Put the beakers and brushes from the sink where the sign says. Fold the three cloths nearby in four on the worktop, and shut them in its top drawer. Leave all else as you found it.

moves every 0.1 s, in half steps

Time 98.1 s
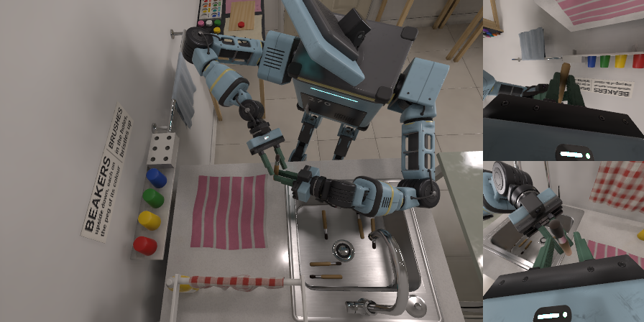C563 R517705340534543417413481455036e454663446 L515711342415529545448476418015e632729325

hold
R500500500500500500497
hold
R500500500500500500497
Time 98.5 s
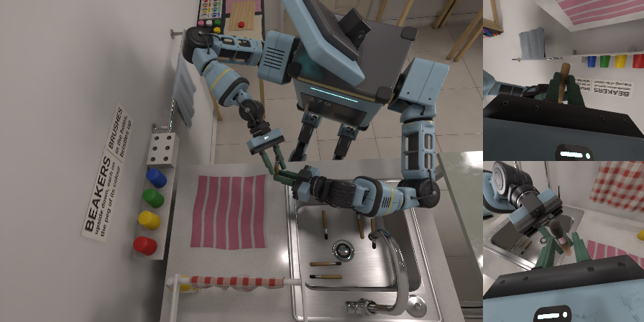C563 R517705340534543417413481455033e454663446 L515711342415529545448476418015e632729325

hold
R500500502500500500497
hold
R500500500500500500497
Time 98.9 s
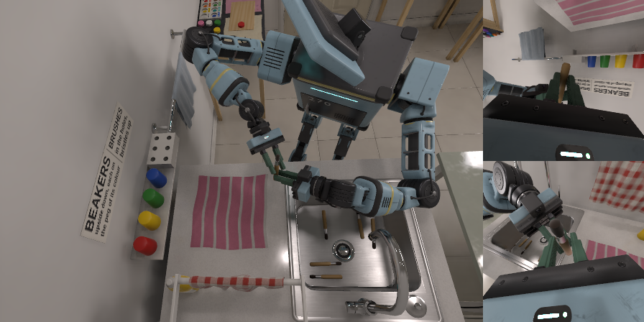C563 R516705340534543417413481455024e454663446 L515711342415529545448476418015e632729325

hold
R500500500500500500497
hold
R500500500500500500497
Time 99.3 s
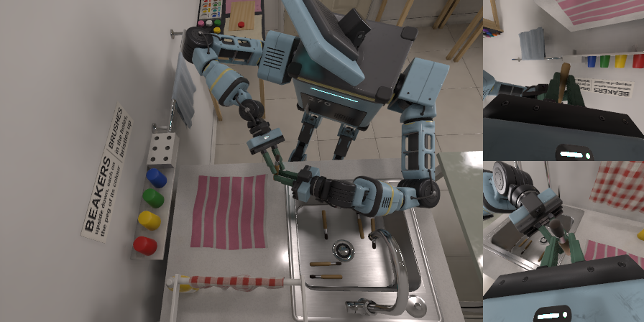C563 R516705340534543417413481455018e454663446 L515711342415529545448476418015e632729325

hold
R500500500500500500497
hold
R500502500500500500497
